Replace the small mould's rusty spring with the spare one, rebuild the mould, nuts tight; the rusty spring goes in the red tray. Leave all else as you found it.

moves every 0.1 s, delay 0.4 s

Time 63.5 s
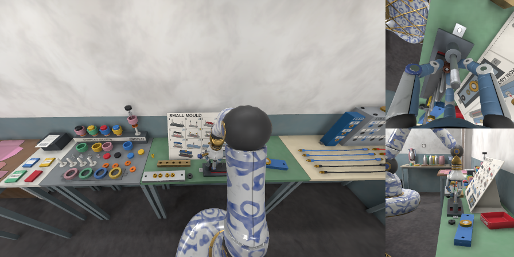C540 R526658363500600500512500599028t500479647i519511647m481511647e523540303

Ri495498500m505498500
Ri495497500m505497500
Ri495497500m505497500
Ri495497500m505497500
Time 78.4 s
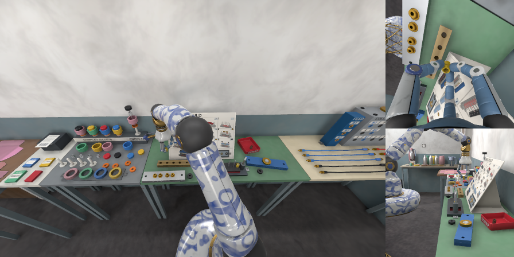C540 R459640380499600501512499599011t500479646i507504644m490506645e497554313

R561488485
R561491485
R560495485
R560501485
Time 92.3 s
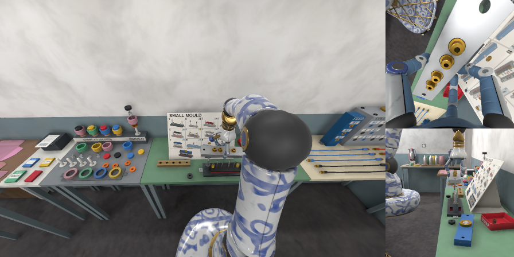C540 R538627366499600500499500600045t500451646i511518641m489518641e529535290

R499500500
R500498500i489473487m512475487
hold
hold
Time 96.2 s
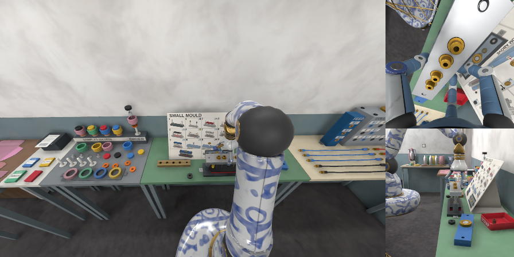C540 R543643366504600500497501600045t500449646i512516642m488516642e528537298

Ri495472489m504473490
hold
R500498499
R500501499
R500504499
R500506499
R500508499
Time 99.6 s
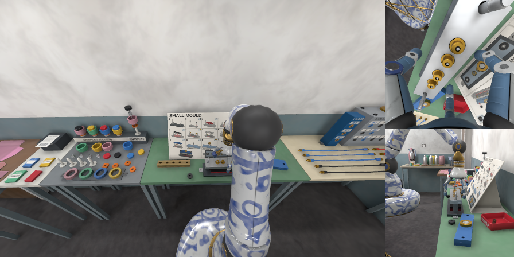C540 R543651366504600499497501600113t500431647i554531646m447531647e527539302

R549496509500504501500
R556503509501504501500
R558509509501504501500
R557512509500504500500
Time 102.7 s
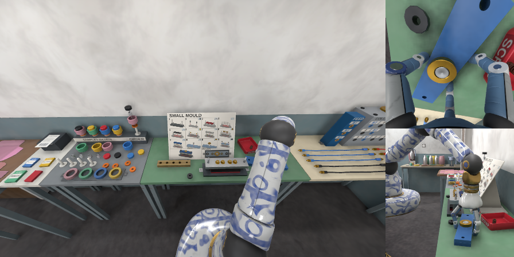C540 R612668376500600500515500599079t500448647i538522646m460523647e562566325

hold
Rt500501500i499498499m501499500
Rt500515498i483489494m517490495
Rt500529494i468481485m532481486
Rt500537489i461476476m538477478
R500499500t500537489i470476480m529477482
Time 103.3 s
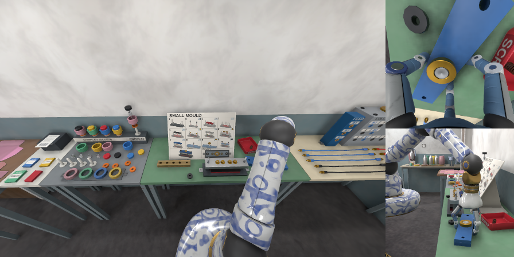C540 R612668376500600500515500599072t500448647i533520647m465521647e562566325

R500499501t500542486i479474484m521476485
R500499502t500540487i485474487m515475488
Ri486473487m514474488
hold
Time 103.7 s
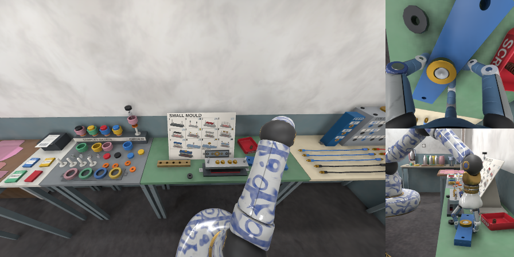C540 R612669376500600500515500599051t500451646i517518643m482518643e562566325

Ri487472486m513474487
Ri488472486m512473487
Ri489471487m511473488
R500498500
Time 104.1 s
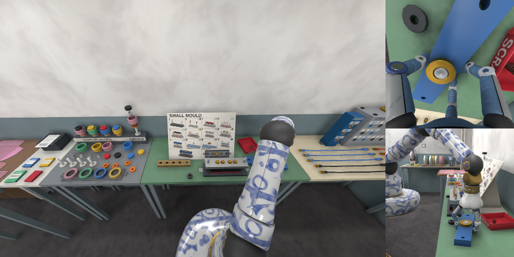C540 R612669376500600499515501599047t500450646i513517642m485517642e562566326

R500495500i491471487m510473488
R500490500i492470487m509473488
R500480500i492470488m508472489
R499471499500499500500i493470488m507472489
R498459499500498500500
R495451499500498500500i494470488m505472489
R490446498499498500500
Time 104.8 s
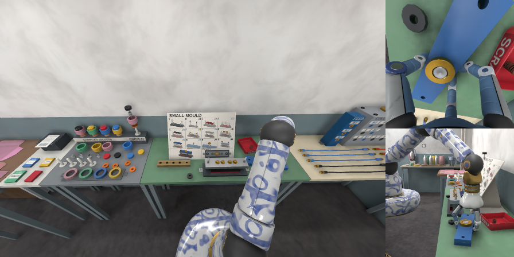C540 R612668376500600500515500599047t500449646i513516643m485516643e562566325

R485445497499497500500
R478447496499497500500
R470451495499498500500
R461459494499498500500
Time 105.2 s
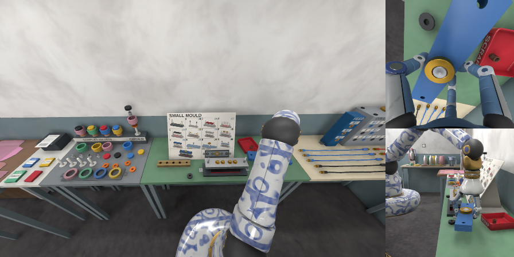C540 R611652376500600501513499599047t500448646i514515643m485515643e559559321

R454466493499497500500i495471489m505472490
R449475492499497500500
R446483491499498501500
R445491491499498501500
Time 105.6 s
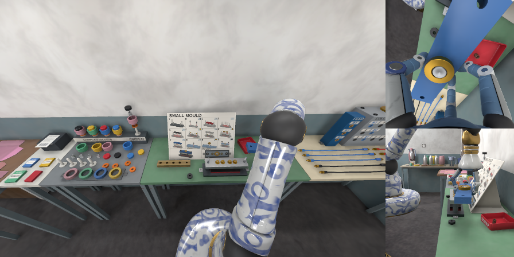C540 R602631375500600501510499600047t500448646i514515643m484514643e551549313

R445497491499497500500
R444503491499497500500
R446507491499498501500
R453513492499498501500
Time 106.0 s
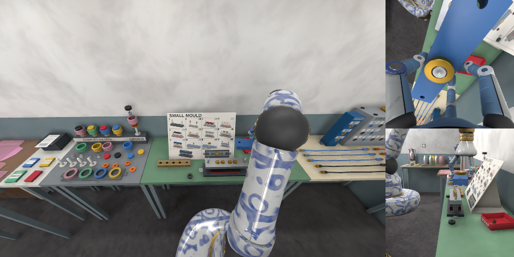C540 R581620372500600501506499600047t500447646i514515643m484514643e540540302

R462518494499497501500
R474520496
R485519497499498500500
R494514498
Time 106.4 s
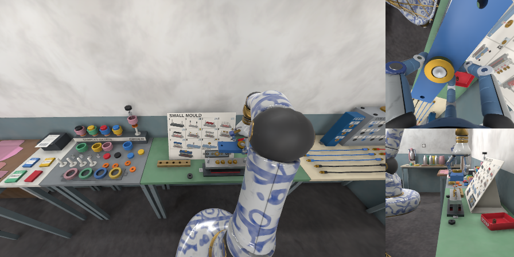C540 R557622368501600501502499600047t500447646i514514643m484514643e533536293

R498507499
R500502500
R500499500
R500498500
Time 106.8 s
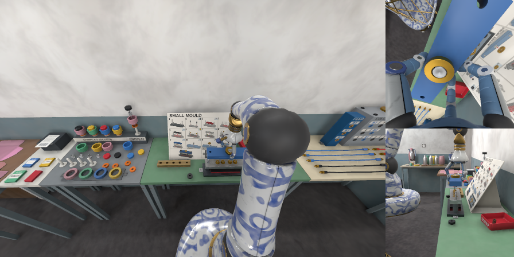C540 R544632367500600500499500600047t500447646i514514643m484514643e530536293

hold
hold
hold
hold
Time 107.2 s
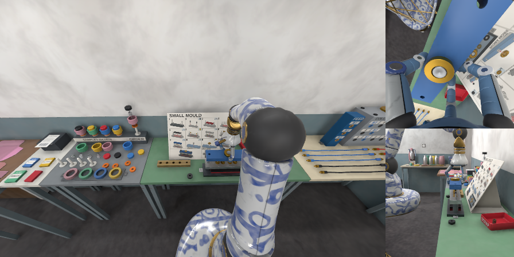C540 R544635367500600500499500600047t500447646i514514643m484514643e530536294

R500500500500499501500
R500502500
R500502500
R500501500
R500502500
R500502499
R500502499t500543486i496472489m504473490
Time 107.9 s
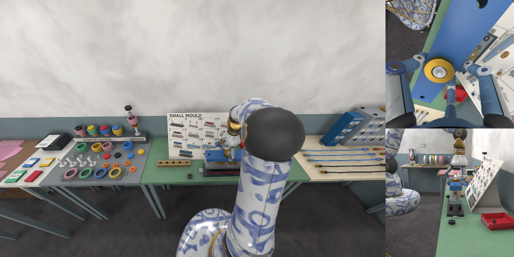C540 R544636367499600501498499600047t500447646i514514643m484514643e530536295

R500501499
hold
R500497500499500500500
R501497500
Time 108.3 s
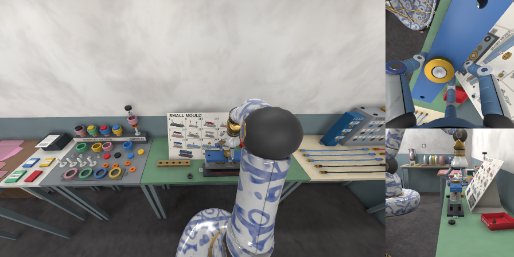C540 R544638367499600501498499600047t500447646i514514643m484514643e530537296

hold
hold
R500501499
R500504500
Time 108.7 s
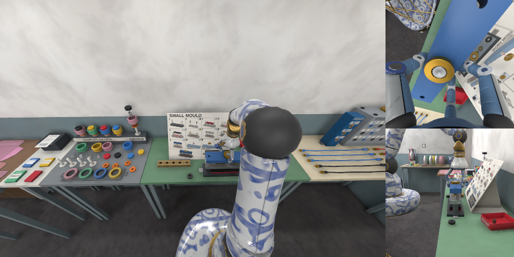C540 R544639367499600500498500600047t500447646i514514643m484514643e530537296

R500504500
R500502499
R500502499
R500502500e496501503
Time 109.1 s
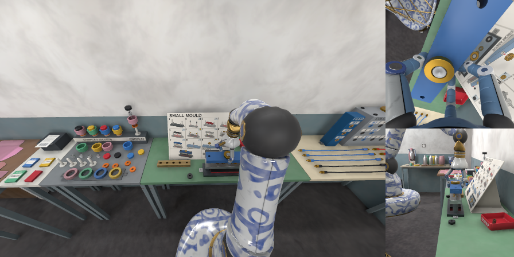C540 R544640367499600500498500600047t500447646i514514643m484514643e530537297

R500501500
R500501499
hold
hold
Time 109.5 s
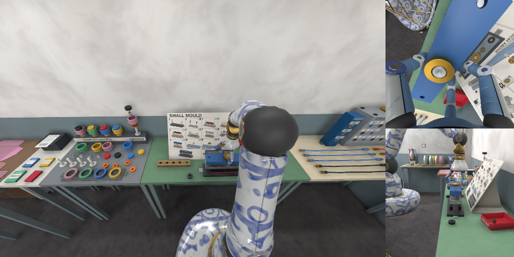C540 R544643367499600500498500600047t500447646i514514643m484514643e530538298

hold
R500500500
R500504500
R500506500
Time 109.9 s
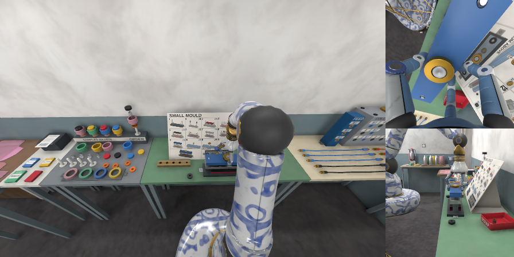C540 R544644367499600500498500600047t500447646i514514643m484514643e529538299

R500504499
R500501499
hold
hold
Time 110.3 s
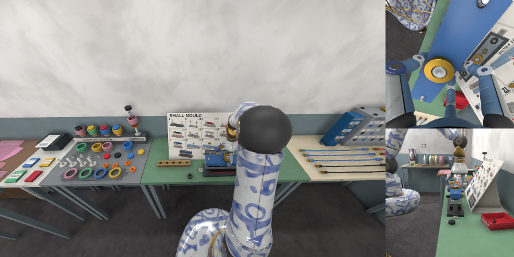C540 R544646367499600500498500600047t500447646i514514643m484514643e529538300

hold
R500500499500500500500t500523496i495487496m505489496
Rt500501500i499500500m501500500
R500499498t500499500i501500500m499500500
Rt500498500i502500500m498500500
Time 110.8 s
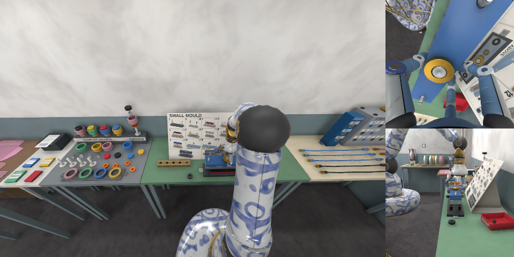C540 R544648367499600500498500600047t500447646i514514643m484514643e529539301

Rt500498500i503500500m497500500
Rt500498500i503500500m497500500
R500499499t500493501i516505502m484505502
R500497499t500488501i531513502m469513502
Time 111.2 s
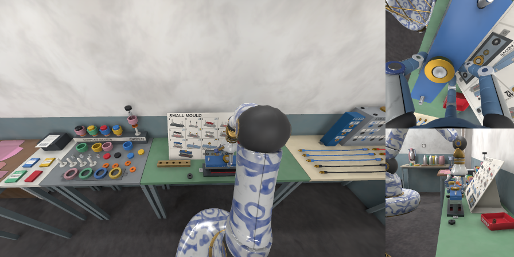C540 R544648367499600501498499600051t500445646i514516644m484516644e529539301

R500491499t500491500i537514500m465514500
R500485500t500497499i521507500m481507500
R500481500t500502499i507501500m495501500
R500481501t500504500i499499501m502499501
R500488500t500504501i498499501
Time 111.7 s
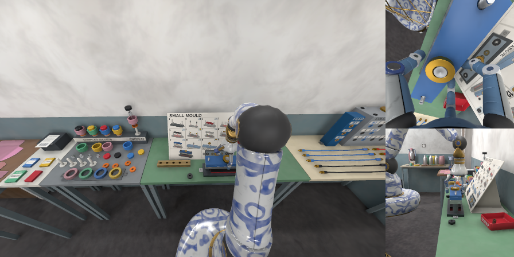C540 R544647366499600500498500600076t500437647i529522646m469522646e529539300

Rt500504501
Rt500504500
Rt500504500
Rt500504500
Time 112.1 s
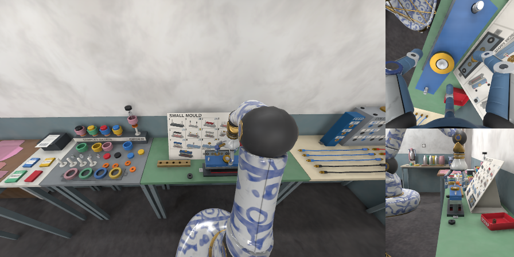C540 R544640366499600500498500600103t500436646i550529646m451528646e530537297

Rt500503500
R502498500500496500500t500505500i495497500m505497500
R506495499500490500500t500509500i490494500m510494500
R515491498500484500500t500511500i490494500m510494500
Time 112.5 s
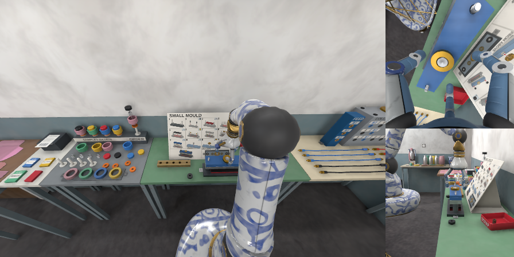C540 R544639366499600500498500600098t500441647i549528647m452528646e530537296

R527488496500478500500i490494500m510494500
R539487494500475500500t500509500i490494500m510494500
R549487493500474500500t500511500i496498500m504497500
R554491492500474500500t500505500i495498500m504497500
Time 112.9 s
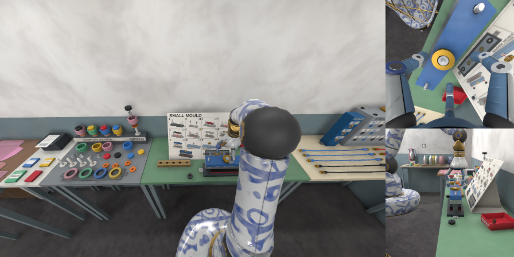C540 R545638366499600500491500600087t500447647i544525647m456526646e530537296

R556497491500474500500t500505500i497498500m503498500
R555506491500474500500t500507499i491494498m509495498
R553516492500473500500t500502500i499499500m502499500
R546528493501473499500t500501500
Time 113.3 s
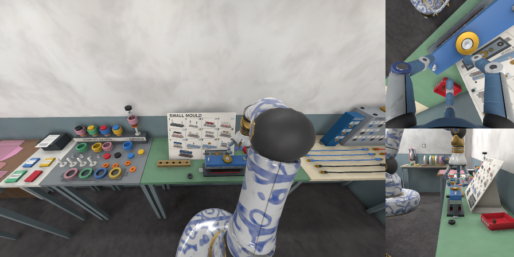C540 R561633364499600500457500590062t500460647i533519647m467519647e535536294

R536540495501474499500t500499500
R525544496500474499500
R514542498500474499500m499501500
R506533499501476499500
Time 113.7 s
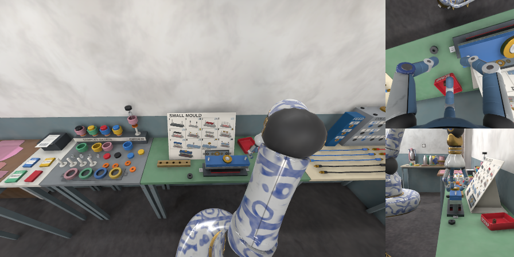C540 R585635360499600500426499567048t500467646i527516646m473516646e544539298

R501521500501480499500
R500511500500487500500
R500505500500494500500
R500502500
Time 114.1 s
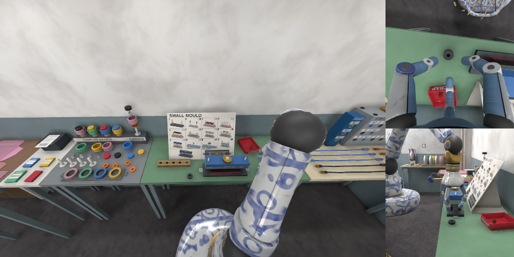C540 R597653358499600499406499533053t500466646i530517647m471517647e553545306

hold
hold
R500500500
hold
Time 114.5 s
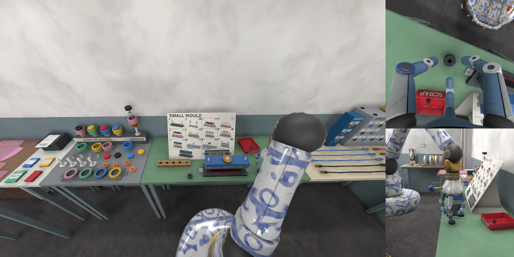C540 R597659358500600500401500513053t500466646i530517647m470517647e556547307

hold
R500506499t500502500i497499500m502499500
R500513499t500505500i495498500m504498500
R500516500
R499516500t500504500i496497500m504498500
R499512499t500504500i496497500m504497500
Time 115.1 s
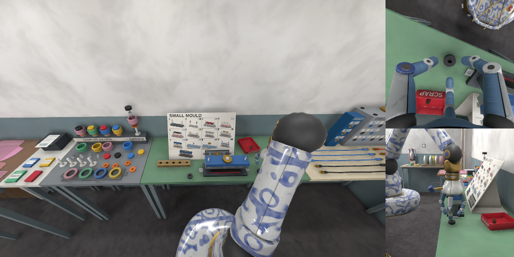C540 R597660358500600500401500513053t500466646i530517647m470517647e556547307

R500508499t500504500i496497500m504497500
Rt500504500i496498500m504498500
Rt500504500i495498500m504498500
Rt500504500i495498500m504498500
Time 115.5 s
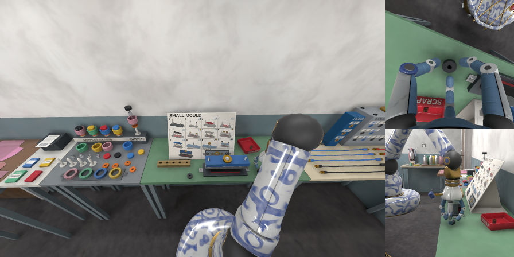C540 R597667358500600500401500513042t500471646i525514647m474515646e558550310

Rt500504500i496497500m504498500
Rt500505500i496497500m504497500
Rt500503499i496497498m504497498
Rt500508496i488493494m511493494
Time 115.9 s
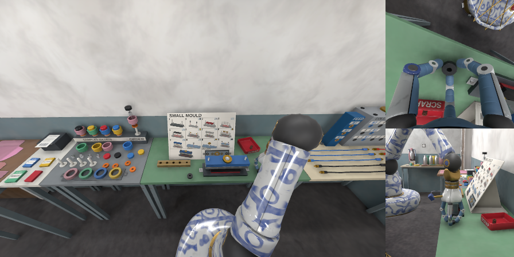C540 R597668357500600500401500513031t500477646i520512647m479512647e559550311

Rt500514493i482490489m518489490
Rt500515493i481490489m519489490
Rm518490490
R500499500500499500500
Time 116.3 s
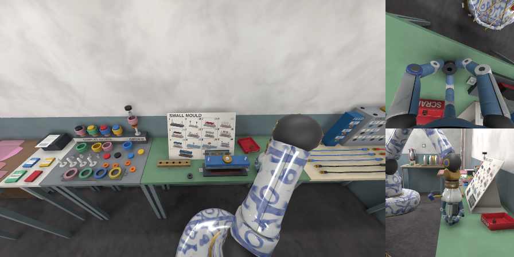C540 R597668357500600500401500513027t500478647i518510647m481511647e559550310

R500494500500494500500i483490490
R500488500500488500500
R498477500500483500500
R495466501500480500500
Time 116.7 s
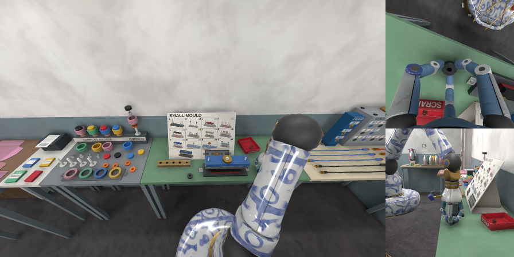C540 R597668357500600500401500513025t500479646i517510646m481511646e559550310

R490456502500478500500
R483451503500477500500
R475452504500477500500
R467456505500477501500
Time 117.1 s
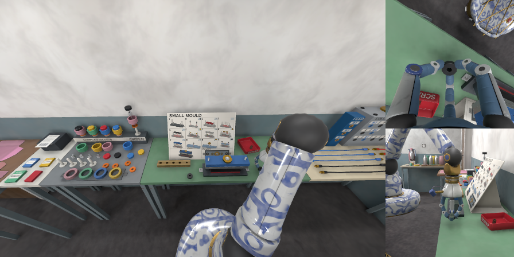C540 R597661357500600500400500493025t500479646i517510646m481511646e558548307

R462465506499477501500
R460476507499478501500
R466490506500478501500
R475501505500478500500
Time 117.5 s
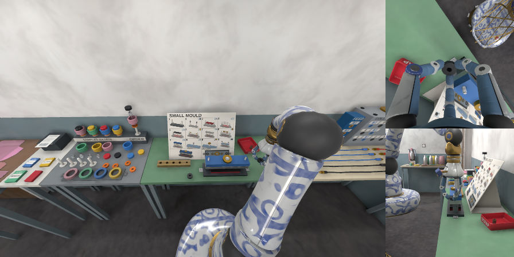C540 R588640359501600500408501460025t500479646i517510646m481511646e551540298

R487507502500481500500
R495508501500485501500
R499506500500492501500
R500503500
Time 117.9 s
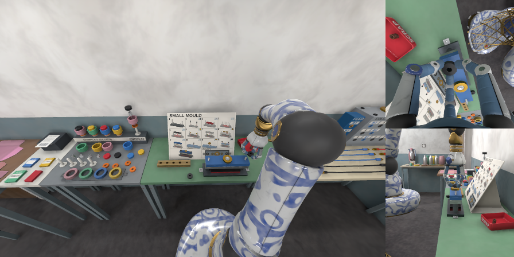C540 R573632362500600500427500432025t500479646i517510646m481511646e545537292

R500501500
hold
hold
hold
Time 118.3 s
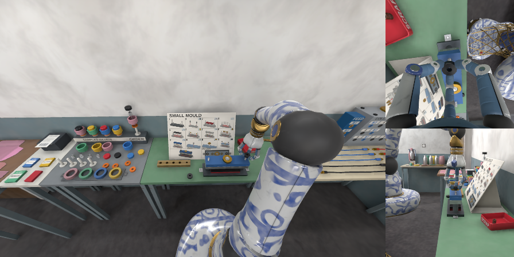C540 R570635362500600500440500420025t500479646i517510646m481511646e544537293

hold
R501501500
R502503499
R501504499
R500504500
R500505500
R500505500
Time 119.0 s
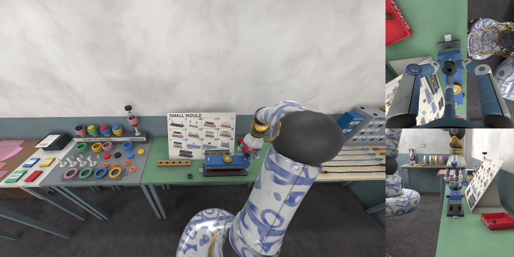C540 R570636362500600500440500420025t500479646i517510646m481511646e545537293

R500503500
hold
Ri482491490m516489491
hold
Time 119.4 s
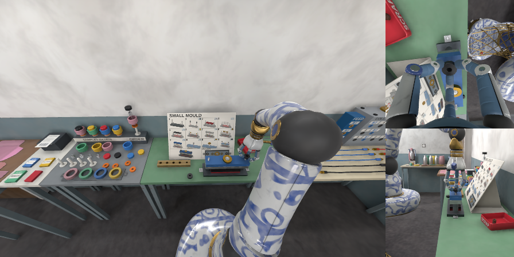C540 R571638362500600500440500420025t500479646i517510646m482511646e545537294

hold
R500502501
R500501502
R499501501
R498502500
R498502499
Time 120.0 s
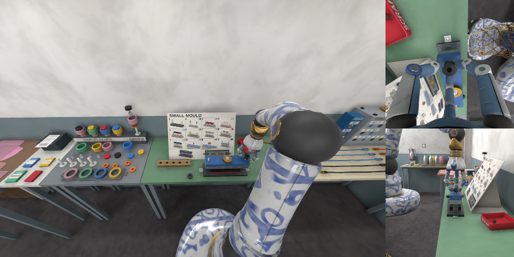C540 R571638362500600500440500420025t500479646i517510646m482510646e545537294

R499500498
R501499497
hold
R502500499t500515493i483490491m518491491
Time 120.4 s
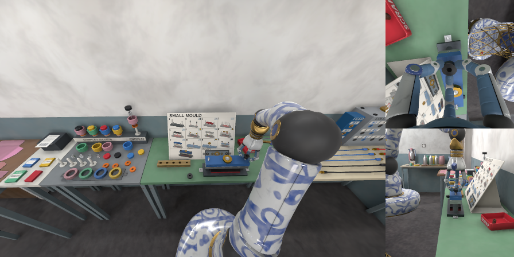C540 R570638362500600500440500420025t500479646i516510646m481510646e545538294

R503499499
R503499500
R502500501
R501500501
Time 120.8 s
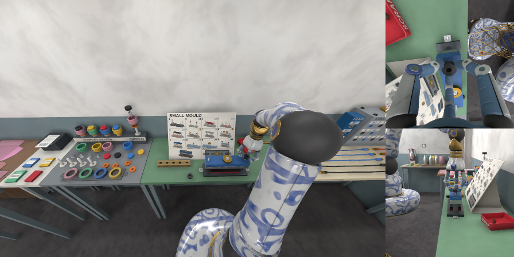C540 R570638362500600500440500420025t500479646i516510646m481510646e545537294

R501500502
R500500500
R500500499
hold
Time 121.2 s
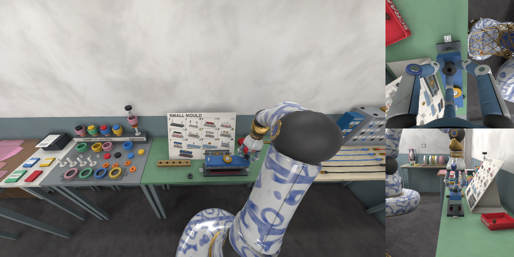C540 R571638362500600500440500420025t500480646i516511646m480511646e546538294

hold
R500501500
R500503500
R500504500
